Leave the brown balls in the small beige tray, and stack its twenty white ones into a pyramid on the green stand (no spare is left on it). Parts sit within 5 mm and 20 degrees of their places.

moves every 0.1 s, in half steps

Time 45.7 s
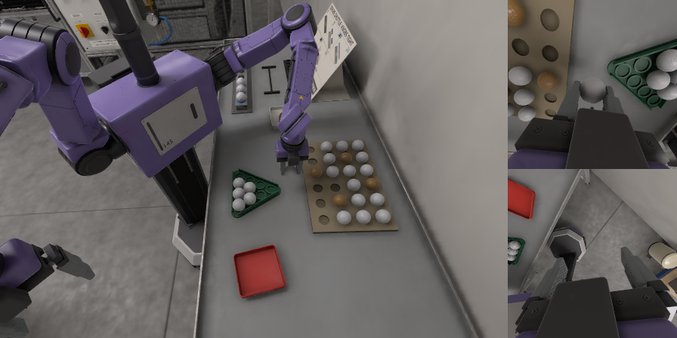C553 R414605270500600500433500426094e406548354 L519667374501600500400501497041e529585453

L380506520501546502500e496490482
L380508520501546502500e495490474
L384508518501546502500e494490467
L392508517501546502500e494492461
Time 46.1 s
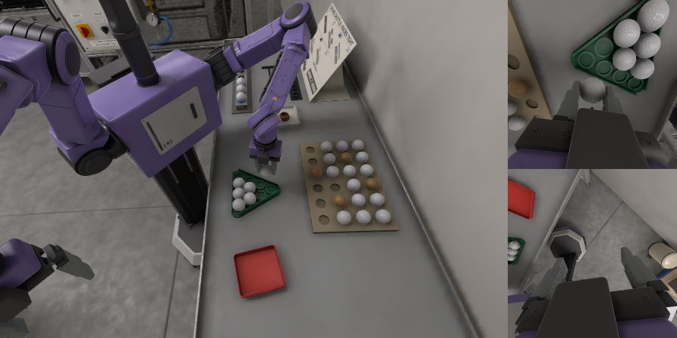C553 R413605270500600500433500426094e406548354 L497668377501600500404501527041e528583449

L411506515501542502500
L431506511501534502500
L459504507500522500500
L480502504
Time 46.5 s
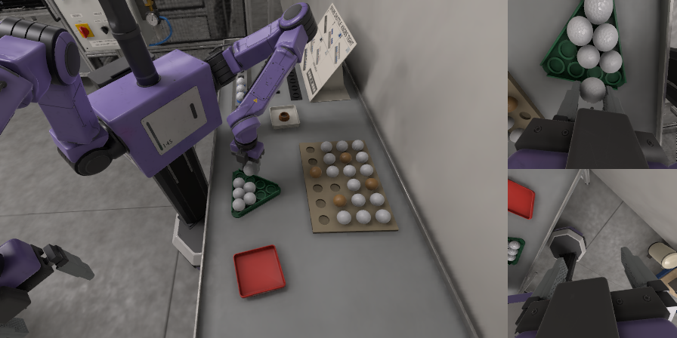C553 R413605270500600500433500426094e406548354 L484669379501600500411500546041e527582444

hold
hold
hold
L500526500
L500552500501502502500
